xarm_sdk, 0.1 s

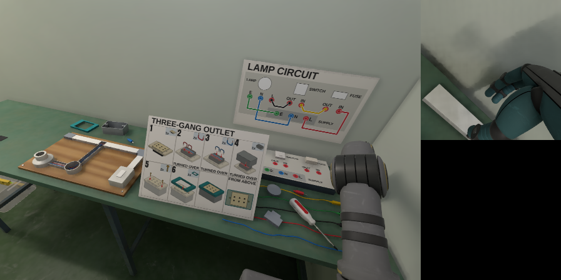R 554 -238 52, 0 -2 -100, 1 -100 2, 44, tips 12 11 105, 17 67 106, 3 68 105. Base. Camera -71 266 600, 80 16 -58, 25 -97 8
arm.set_servo_cartesian([554.3, -237.5, 52.0, 178.9, -0.1, 0.4])
arm.set_gripper_position(463)
arm.move_thumb(12.1, 11.0, 104.7)
arm.move_index(17.3, 67.3, 105.5)
arm.move_middle(2.9, 67.7, 105.3)
base.move(0.0, 0.0, 0.0)

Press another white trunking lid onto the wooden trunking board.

arm.set_servo_cartesian([554.3, -237.8, 48.3, 178.9, -0.1, 0.4])
arm.set_gripper_position(466)
arm.move_thumb(12.2, 10.4, 104.7)
arm.move_index(17.3, 68.3, 105.5)
arm.move_middle(2.9, 68.1, 105.3)
base.move(0.0, -0.2, 0.0)
